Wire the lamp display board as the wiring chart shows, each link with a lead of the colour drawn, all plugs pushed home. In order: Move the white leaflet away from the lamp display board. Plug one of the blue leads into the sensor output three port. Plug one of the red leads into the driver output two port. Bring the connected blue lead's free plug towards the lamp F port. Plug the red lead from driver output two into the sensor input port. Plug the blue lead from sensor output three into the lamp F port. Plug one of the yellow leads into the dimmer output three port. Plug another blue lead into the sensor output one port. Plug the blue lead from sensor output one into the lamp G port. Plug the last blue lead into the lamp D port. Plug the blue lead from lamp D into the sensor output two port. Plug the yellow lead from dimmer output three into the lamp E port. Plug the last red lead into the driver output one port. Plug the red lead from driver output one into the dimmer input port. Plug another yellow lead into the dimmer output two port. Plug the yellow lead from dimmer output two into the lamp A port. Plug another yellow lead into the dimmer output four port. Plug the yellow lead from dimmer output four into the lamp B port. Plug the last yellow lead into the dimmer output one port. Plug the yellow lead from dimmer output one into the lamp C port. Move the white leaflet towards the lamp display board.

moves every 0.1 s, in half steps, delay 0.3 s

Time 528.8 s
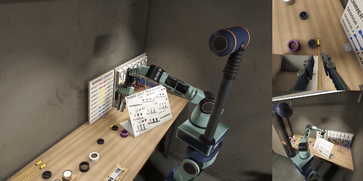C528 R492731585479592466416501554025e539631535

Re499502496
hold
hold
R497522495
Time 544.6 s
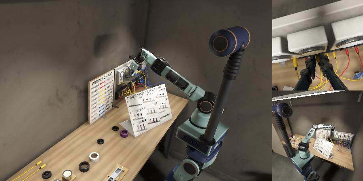C528 R502697659463591519546501589023e549626561

R507480495e500492490
R518458491e504478480
R525446486502502502500e507464475
R530448483505504507500e505458464
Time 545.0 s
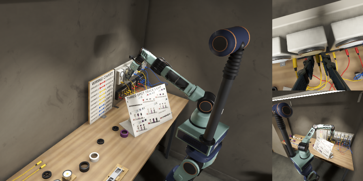C528 R503696659462591519546500589025e549626561

R534460482510510514500
R539474479514518521500
R550482473516524525500
R559486467516530523500
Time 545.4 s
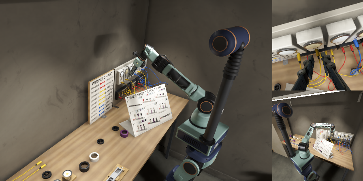C528 R508686656459588523548500587025e550619555

R572490463504536509500e511462421
R577490458489538492500e500486435
R568490462477534481500e493504460
R561492467470532476500e487516483
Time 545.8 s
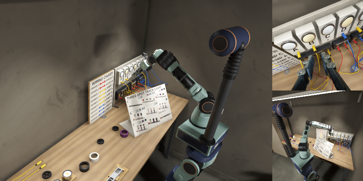C528 R522681649452577543567501574025e554605534

R563492469468532474500e484520499
R563492467470532478500e487518506
R561492467473530483500e490514510
R554492472476526485500
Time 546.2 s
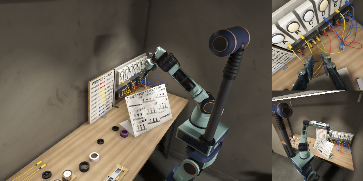C528 R536679641474590536583502555025e552606528

R543494478482522488500
R529496485487516491500
R516496493493508495500
hold
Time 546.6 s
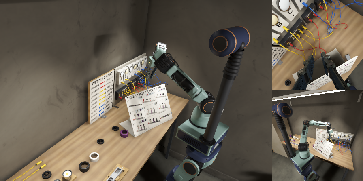C528 R547678634489596524593501538025e551608529

R500500500498500500500
hold
R500500500
B500501500
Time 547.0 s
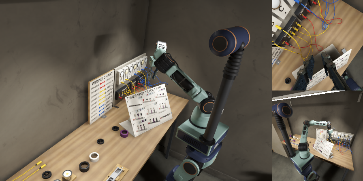C528 R549677633492597521594501534025e551608530

B500503500
B499506500
B499509500
B499511500
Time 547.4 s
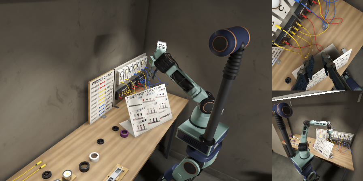C528 R549677633491597521594501534025e550608530

B499513500
B498515500
B498518500
B498520500
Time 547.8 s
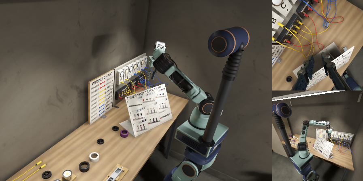C528 R547677630491597521594501534025e549608528

B498522500
B497523500
B497525500
B497528500
